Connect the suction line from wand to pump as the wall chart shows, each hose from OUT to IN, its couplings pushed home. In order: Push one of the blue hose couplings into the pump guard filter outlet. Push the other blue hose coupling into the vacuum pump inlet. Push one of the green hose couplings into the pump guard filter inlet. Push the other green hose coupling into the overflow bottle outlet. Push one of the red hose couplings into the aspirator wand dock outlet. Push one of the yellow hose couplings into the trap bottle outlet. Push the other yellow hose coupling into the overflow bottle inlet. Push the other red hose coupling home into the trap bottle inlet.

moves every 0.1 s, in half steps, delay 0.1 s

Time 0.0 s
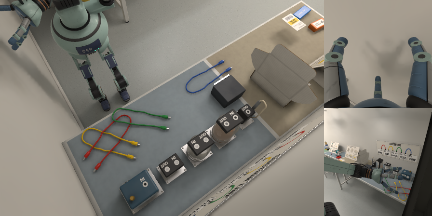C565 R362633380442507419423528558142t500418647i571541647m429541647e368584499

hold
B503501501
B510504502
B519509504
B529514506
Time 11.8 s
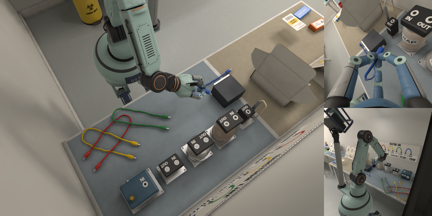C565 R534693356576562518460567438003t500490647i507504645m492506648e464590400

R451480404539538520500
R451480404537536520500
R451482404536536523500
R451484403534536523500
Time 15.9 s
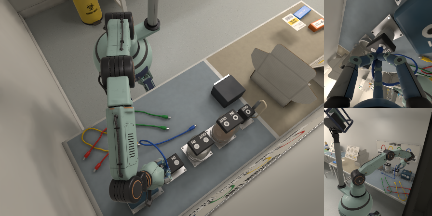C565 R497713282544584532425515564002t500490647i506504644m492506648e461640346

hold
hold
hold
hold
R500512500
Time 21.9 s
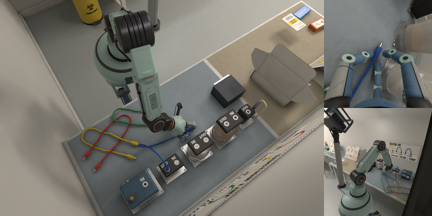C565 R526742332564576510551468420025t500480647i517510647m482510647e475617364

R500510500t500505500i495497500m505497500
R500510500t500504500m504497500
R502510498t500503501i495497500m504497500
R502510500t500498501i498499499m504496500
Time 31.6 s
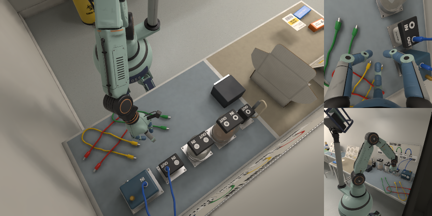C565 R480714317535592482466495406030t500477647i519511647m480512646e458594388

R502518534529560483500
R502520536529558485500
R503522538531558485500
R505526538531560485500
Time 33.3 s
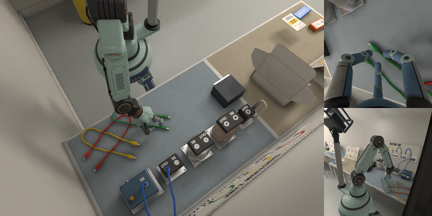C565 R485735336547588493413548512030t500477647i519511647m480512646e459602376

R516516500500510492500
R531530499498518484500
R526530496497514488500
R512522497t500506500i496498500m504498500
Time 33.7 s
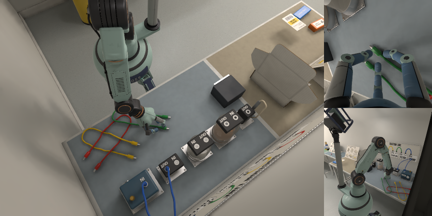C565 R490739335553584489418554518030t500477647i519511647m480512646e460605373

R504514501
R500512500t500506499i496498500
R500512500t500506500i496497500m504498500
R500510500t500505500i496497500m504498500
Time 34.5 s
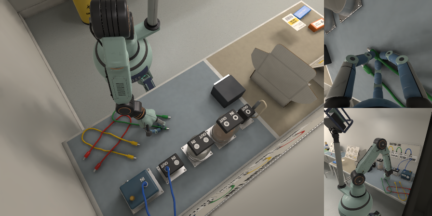C565 R490743335554583488419555519014t500483647i511506647m487507646e460608368

Ri496498500m499501500
Rt500503499i498499499m502499499
Rt500507497i493496496m507497496
hold
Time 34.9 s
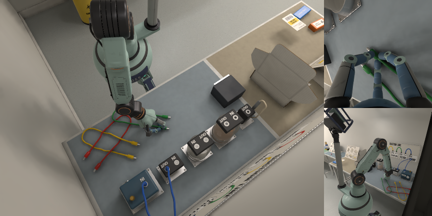C565 R490744335554583488419555519012t500482647i509505647m488506646e460609368

R502504500
R502484500497498503500
R503460497491492506500
R506440492476482514500
R509430488461470519500
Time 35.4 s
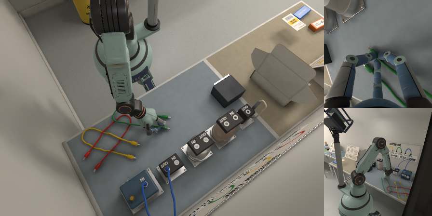C565 R491739335553584486417554515007t500487645i509503646m489505645e460605372

R514430480456464524500
R517438474455462527500
R520444469457462528500
R521448466460460530500
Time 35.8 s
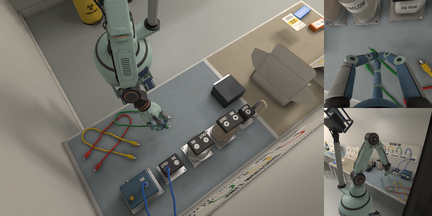C565 R493725330543586472410538479007t500487645i509503646m489505645e462595389

R523448464460460532500
R523450464461460534500
R522450462463460537500
R524452460466462539500
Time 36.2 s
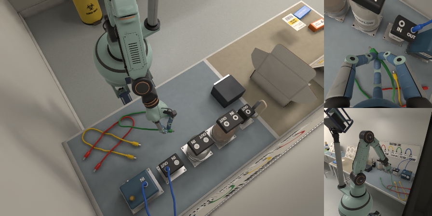C565 R498713323532584457416504445007t500488645i508503646m488505645e463590398

R522458462471468533500
R519464465476474530500
R515466466478478528500t500501500i494498497m506499498
R519464457477476534500
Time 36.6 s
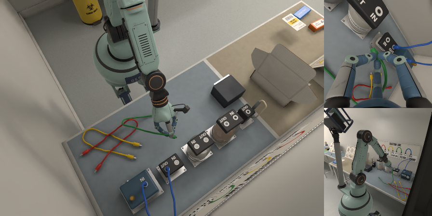C565 R502704314522581445435470430007t500488645i508503646m489504645e464589402

R524462443475472543500
R525472429479472550500t500502499m507498497
R522486419481474552500i493498496
R517516432490480547500
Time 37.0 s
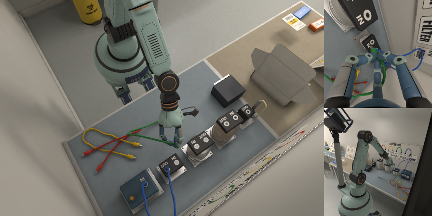C565 R506697302509576435463442427007t500488645i509503646m489504646e468591399

R511542457497484542500
R506544480500488529500
R503532493501494514500
R500516500i493498497
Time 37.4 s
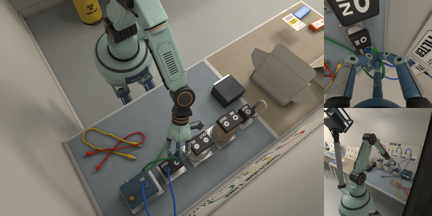C565 R508703292495574433491433426006t500488645i509503646m489504645e476599388

R498506500t500501500m506499498
hold
R500500500500500500500
hold
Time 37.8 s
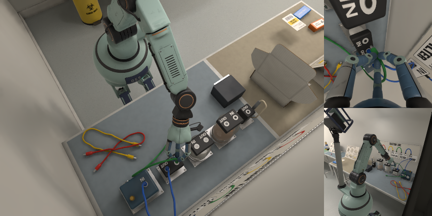C565 R508705292494575434493433426006t500488645i509503646m489504646e477600387

Rt500502499
hold
hold
hold
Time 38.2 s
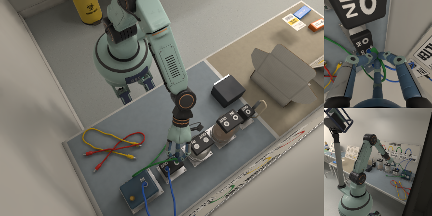C565 R508705292494575434493433426006t500488645i509503646m489504646e477600387

hold
hold
R503508503499488506500
R504518507501476512500
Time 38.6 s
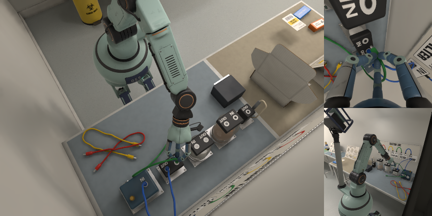C565 R508705292494575434493433426006t500488645i509503646m489504646e477600387

R504522509501472514500
R504522509499474513500
R501518504499484506500
R497514497
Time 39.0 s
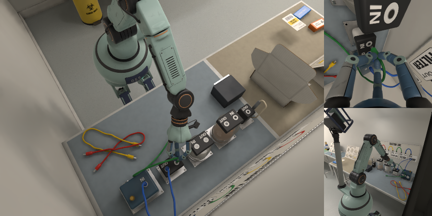C565 R509709293499574433513433427006t500488645i509503646m489504646e478600386

R497510495
R499510494
R500512498
R500512502
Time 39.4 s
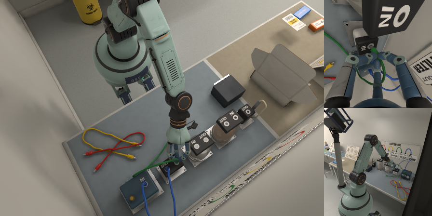C565 R509712292500574433515434427006t500488645i509503646m489504646e478602384

Ri492497496m507498497
R500506500
R500506500
hold
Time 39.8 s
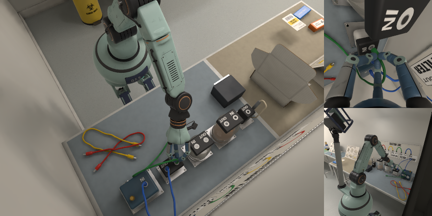C565 R509713293501574433515433427006t500489644i509504646m489505646e478602384

R500506500
R500512500
R500520502
R498524502
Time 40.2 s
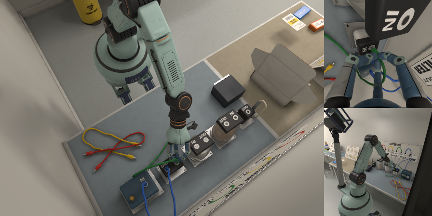C565 R509713293501574432515433427006t500489644i508504646m489505646e479602384

R500524502
R498528502i493495496
R498532502
hold
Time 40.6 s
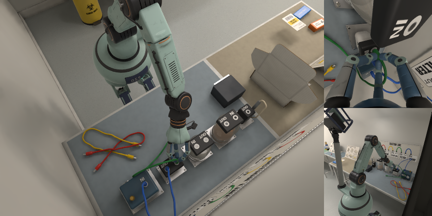C565 R509716294501573432515432428008t500490644i508508647m489509646e479603383

R500526498
hold
hold
R502502498500500500500
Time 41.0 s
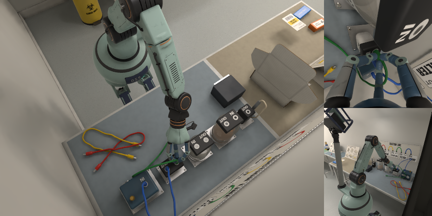C565 R509717294501573432515432428010t500490644i508509647m488511646e480604382

hold
hold
hold
hold
hold
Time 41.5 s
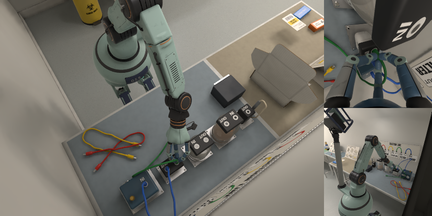C565 R509716293501572431515432428007t500490644i508506646m488508646e480604382

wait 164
R500506500
R500504500t500498501i497497498m505496498
R500500500t500492501i505502499m498500499
R500496500t500488502i511505500m493503500
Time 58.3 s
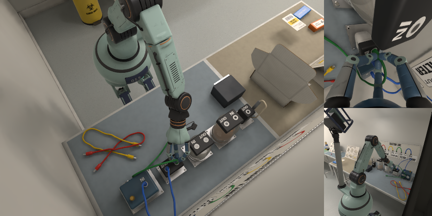C565 R509716293501572431515432428007t500490644i508506646m488508646e480603382

R500490500t500489502i512506500m492504500
R500482502t500494501i509505501m493504500
R499472513
R496460528500496498500m499501500
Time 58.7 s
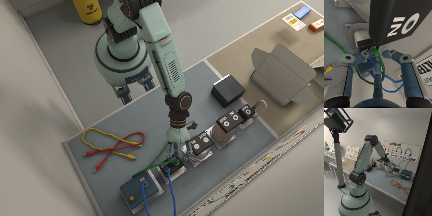C565 R509714293501573432515432428028t500478646i519511646m481511646e479602384

R494440545501484494500
R491422558502472489500
R490420566506462488500
R493432569508458492500
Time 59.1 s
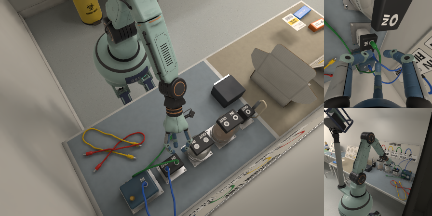C565 R508701302512573432520431430030t500477646i520512646m480512646e470593396

R495458575511456493500
R498486579515456494500
R498514572517458494500
R498536562519460496500
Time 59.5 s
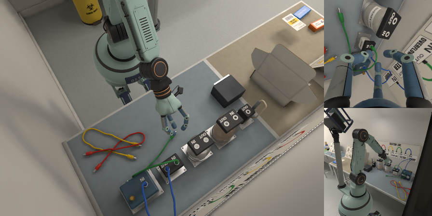C565 R508691319535576445539435434030t500477646i520512646m480512646e460586412

R498550544524464499500
R498558527529468502500
R497564513531468503500
R492564502531470503500
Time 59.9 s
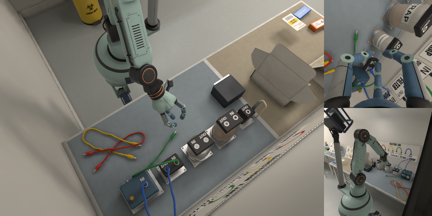C565 R508701330547583470555446437030t500477646i520512646m480512646e461587406

R488566491531472503500
R486566483530472503500
R482568473528472506500
R478570466528472506500
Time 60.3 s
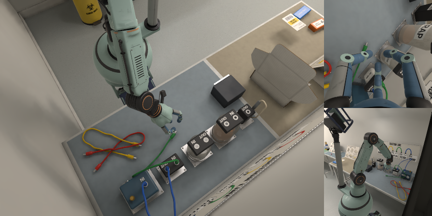C565 R506716329548588501571462440030t500477646i520512646m480512646e464597385

R477570462524474505500
R477562464518480506500
R484546475509488504500
R490528484
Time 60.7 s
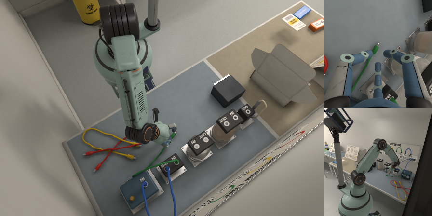C565 R501731322542587525583475449030t500477646i520512646m480512646e466613365

R496512493
hold
hold
hold
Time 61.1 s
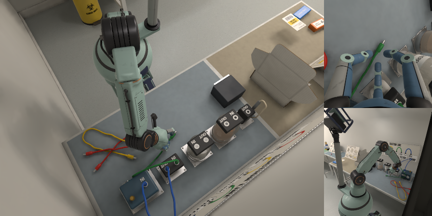C565 R499735320541587527584476451030t500477646i520512646m480512646e466617362

R500500500
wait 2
R513518503505504493500
R525536509508506488500
R520534508
R510524506501500496500t500504500i496498500m503498500
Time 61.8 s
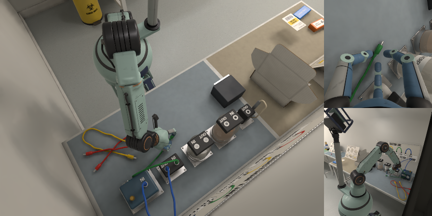C565 R502738321545585528581474448030t500477646i520512646m480512646e466620359

R503516505
R500512502t500504500i496498500m504498500
R500510500t500504500i496497500m504498500
R500510500t500504500i496497500m504498500
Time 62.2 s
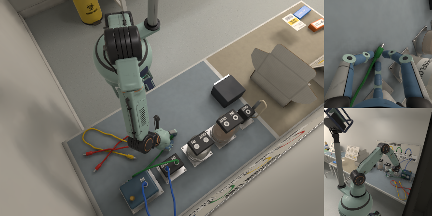C565 R503742322547584529581473448023t500481646i517510646m483510646e467622357

R500510500t500504500i496497500m503498500
R500510500t500503501i499500500m503498501
R500510500t500504501i499500500m503497501
Rt500498500m504497500
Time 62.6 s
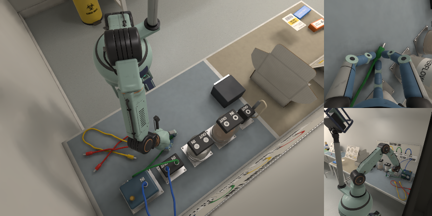C565 R503743322547583529581472448016t500486646i516509647m487508646e467623357

Rm504496500
Rm505496499
Rm505496500
Rm505496499
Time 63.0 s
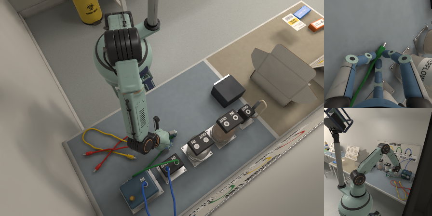C565 R503743321547583529581472448015t500486645i518510648m491507647e467623357

Rm505496499
Rt500498501i496498498m502498498
R500504502t500503499i491495496m508495495
R500486502498498502500i490494495m508495495
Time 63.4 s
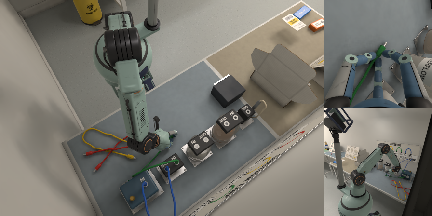C565 R503743321547583529581472448013t500486645i518510648m493505648e467623357

R502458502493494506500
R506424501485486514500t500503499m508495495
R510402500476478520500
R516400498472472523500
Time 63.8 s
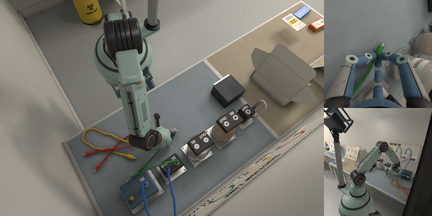C565 R504734321541587526585474454006t500487645i509505643m493505647e468616363

R519402496470470523500i499500500
R521410495468472524500
R523416495468472522500
R530418495468474522500
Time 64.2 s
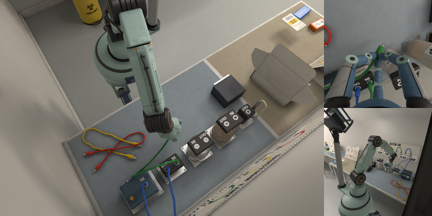C565 R507714321522597512596481477005t500487645i509505643m493505647e471602379

R533422492466474520500
R537426491465474518500
R539428493465476516500
R543430492462476515500m507495496
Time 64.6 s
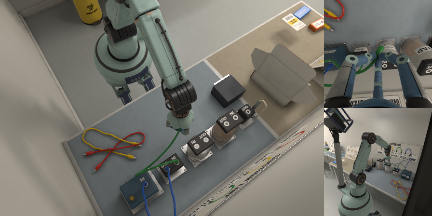C565 R514696319506599489600494500005t500487645i509505644m493505647e471595393

R549430491462476513500
R555430487461478511500
R562440486463476510500
R568482484470476513500
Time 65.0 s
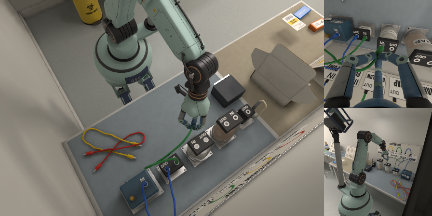C565 R524680316501593462598506517006t500487645i509505644m493505647e471591401

R566526485475478518500
R547558489484482518500i499499500m508495496
R523568495491488516500
R506556499496492511500
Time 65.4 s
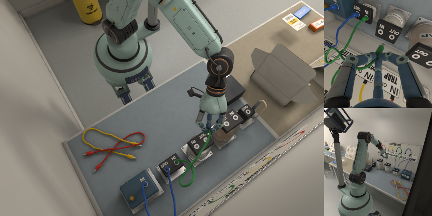C565 R537683313498584446593522530005t500487645i509505644m493505647e479595399

R500534502499496506500i498499499m508495495
R498516502t500504498
R498506500
hold
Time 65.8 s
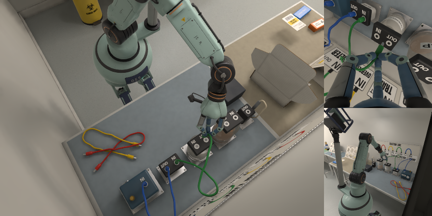C565 R538691313494583445590528533005t500486646i509505644m494504647e483598396

hold
hold
hold
R500506502494500491500
